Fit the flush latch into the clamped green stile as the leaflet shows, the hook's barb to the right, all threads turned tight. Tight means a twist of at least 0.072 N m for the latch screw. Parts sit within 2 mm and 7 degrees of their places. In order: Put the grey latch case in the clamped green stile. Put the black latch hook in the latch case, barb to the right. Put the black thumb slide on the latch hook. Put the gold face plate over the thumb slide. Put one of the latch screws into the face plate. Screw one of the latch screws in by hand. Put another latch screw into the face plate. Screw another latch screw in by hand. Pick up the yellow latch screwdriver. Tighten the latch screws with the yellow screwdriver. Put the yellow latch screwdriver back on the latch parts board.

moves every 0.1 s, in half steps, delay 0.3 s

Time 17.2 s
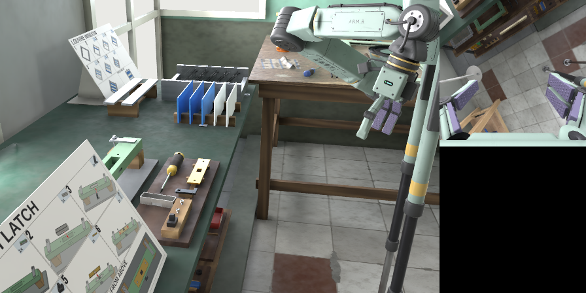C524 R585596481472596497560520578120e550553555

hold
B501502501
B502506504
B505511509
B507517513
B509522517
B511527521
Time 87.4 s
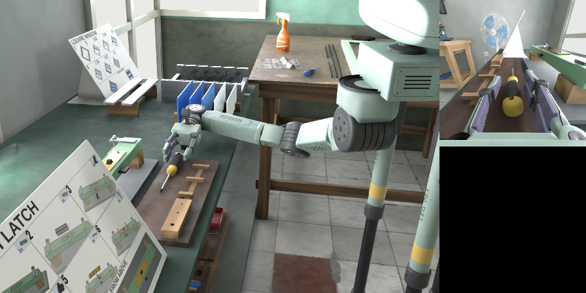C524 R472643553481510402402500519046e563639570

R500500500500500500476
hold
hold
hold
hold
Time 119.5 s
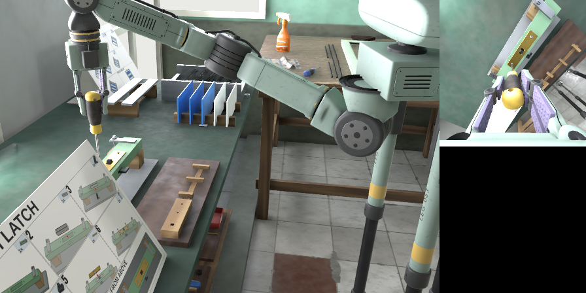C524 R429589505500600500587500550032e508565528

R500500500500500500500
hold
R500502500
R500508500
R500514502500508500500
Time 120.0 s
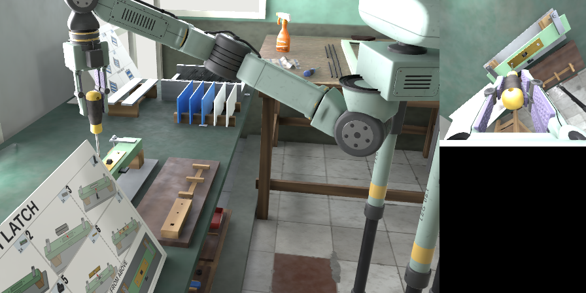C524 R428589505500600500574500567032e507565527

R502510500500548500500e506502510
R504506500500592500500e506498508
R504506500500616500500
R502504498500622498500e506498502
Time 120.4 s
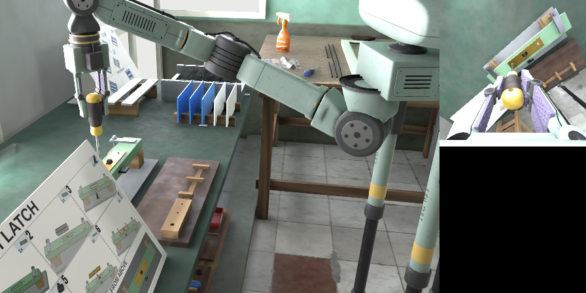C524 R428590505500600500578500562032e507566528

R502504498500622498500
R502504498500620500500
R502504496500618500500e504498504
R500504498498620500500
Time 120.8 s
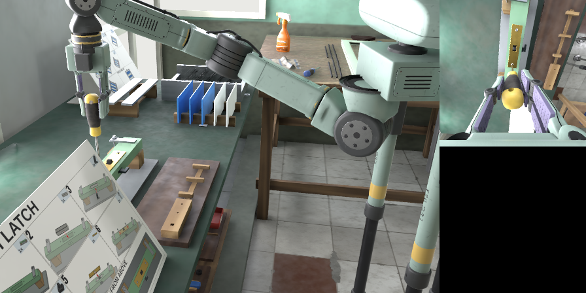C524 R429590505500600500599500483032e508565530

R500504496500618500500e502494500
R498504496500618500500
R498504496500620500500
R496504496500620500500e502494496
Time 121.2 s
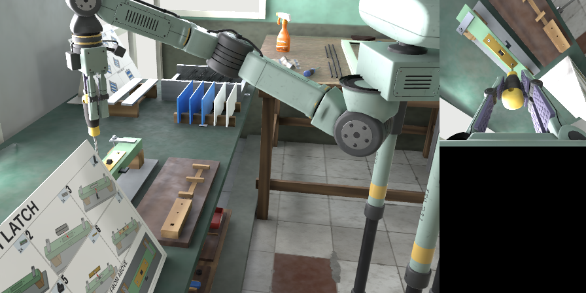C524 R430590504500600500549500413032e509564530

R496504498500622500500
R496504498500620500500
R496504498500618500500e502494498
R496504500500618500500
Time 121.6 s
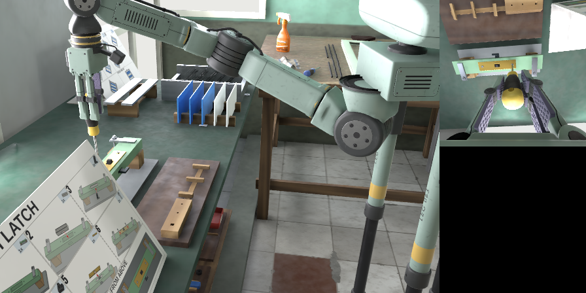C524 R429590503500600500464500407032e509563529

R496504500500622500500
R494504502500620500500e502494496
R496504502500620500500
R496504502500610500500
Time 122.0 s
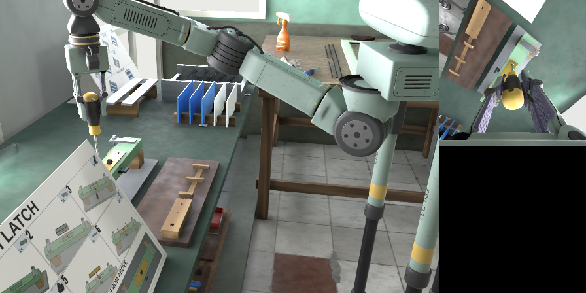C524 R429590503500600500409500459032e509562528

R496504500502568500500
R498504500
R500504500500506500500
hold
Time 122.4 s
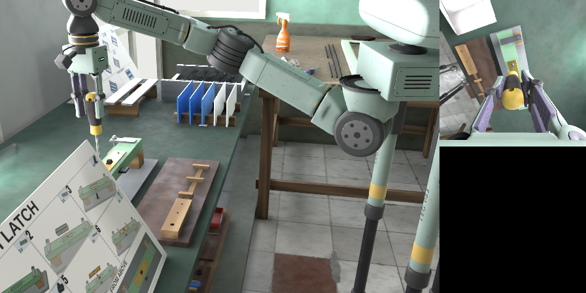C524 R428590503500600500412500548032e509561527

R498502500500500500500
R498496500500492500500
R504488502500484502500
R529486517492490510500e543488566
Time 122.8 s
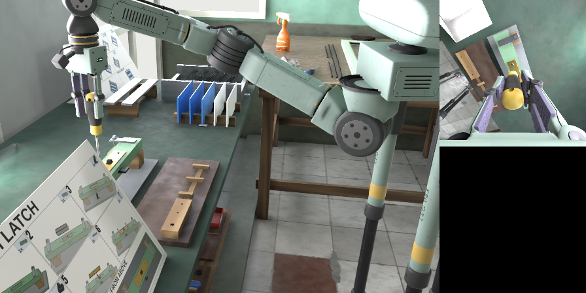C524 R428590503500600500415500552032e509561527

R558492535481504517500
R580498550473512521500
R595506557467514524500e623550658
R607516561461514526500e643578653
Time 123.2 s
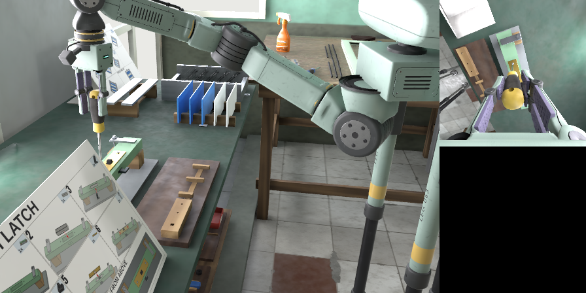C524 R430589504497600498411499546032e512560532

R607530563459514526500e654600631
R603546563457514526500e659622606
R591562558457510524500
R577574558457504522500
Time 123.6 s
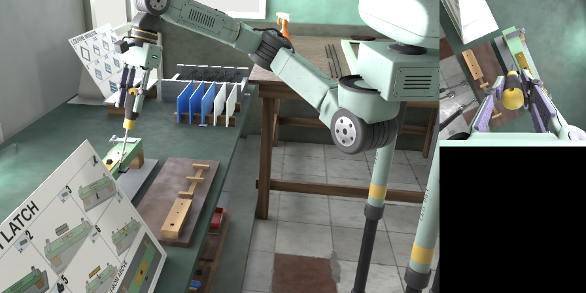C524 R452591518475593474418494557032e538569565

R559576559457494518500
R539574558459484516500
R523572555461478516500
R513572555461474516500e511606471
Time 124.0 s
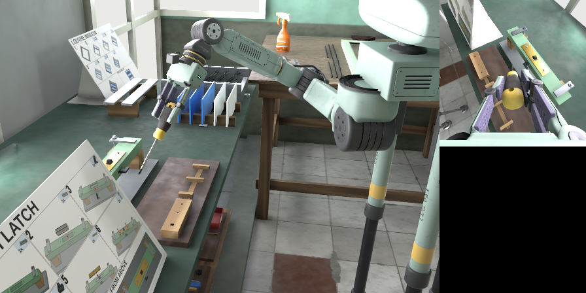C524 R469603529458577453423497564032e570599582

R502568550463470516500
R496570546465470516500
R492572538465470518500
R488572533465472518500
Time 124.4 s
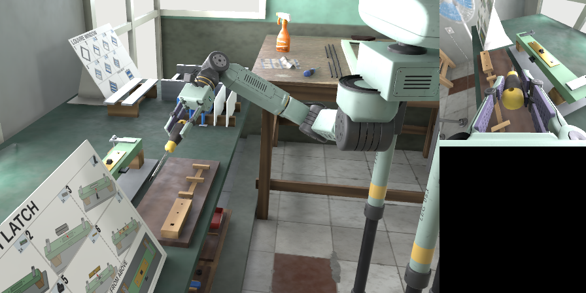C524 R475620543460550423413506549032e579628578

R487576527465474518500
R489572520471478517500
R494554508484486509500
R496530502494494504514
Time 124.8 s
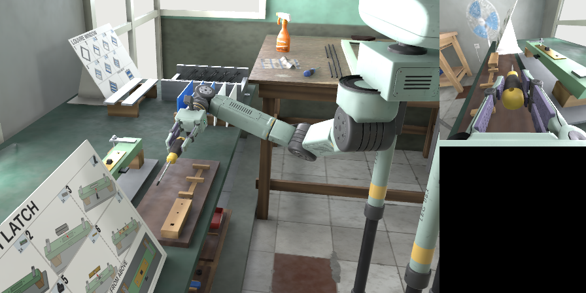C524 R473633550472526408405504530032e570640571

R500514500500498500500e496496502
hold
hold
hold
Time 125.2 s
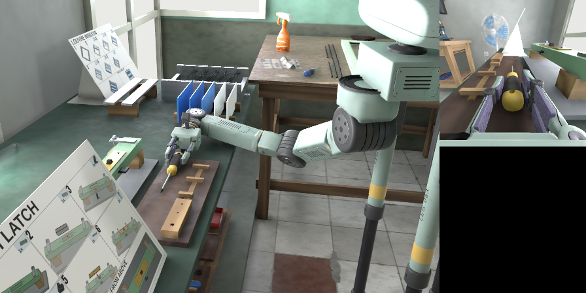C524 R472645553481510402402500519035e561644566

hold
R500470500502502500500
R504440498508504498529
R512430497522510493500
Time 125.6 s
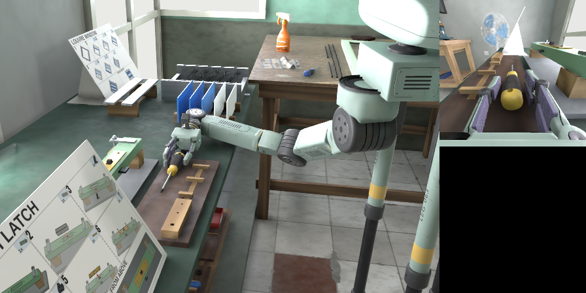C524 R472646553482510402402500519047e561643567

R520440495535516488500
R524446495539520486500e563458533
R524448493541522486500
R524450493541522488500
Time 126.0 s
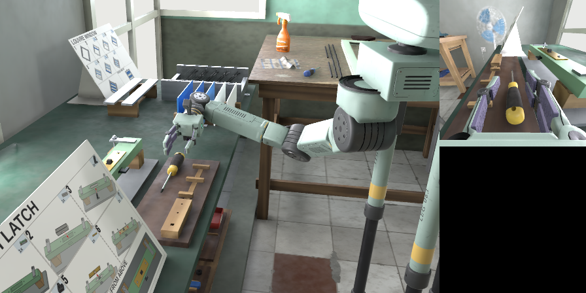C524 R474635552477522405403501524054e565640570

R522454493537520490500
R514474497522512493500
R504492498
hold
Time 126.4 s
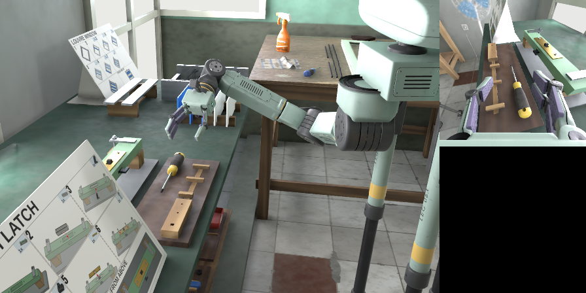C524 R479624551466552421408501540076e578630576

hold
hold
hold
hold
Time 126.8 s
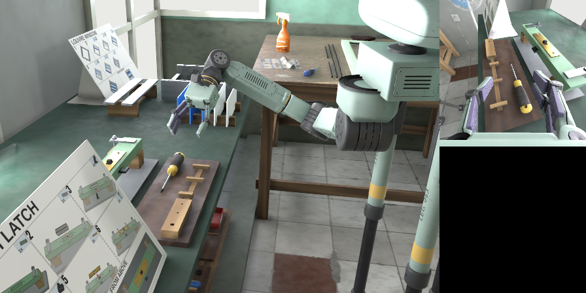C524 R480621550465558426410500543076e581626578

hold
hold
hold
hold
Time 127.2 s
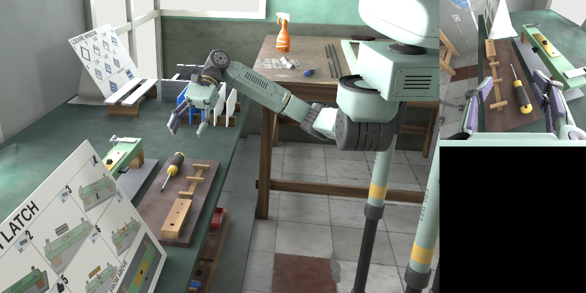C524 R480621550465557426410500543076e581626578

hold
hold
hold
hold
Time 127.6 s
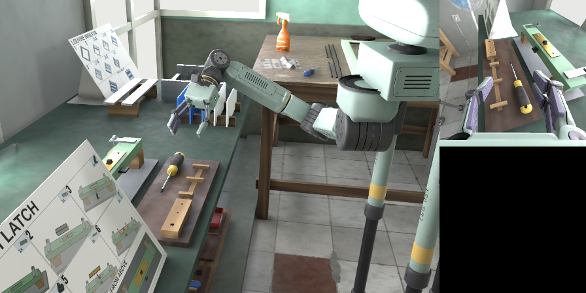C524 R480621550465557426410500543076e581626578

done
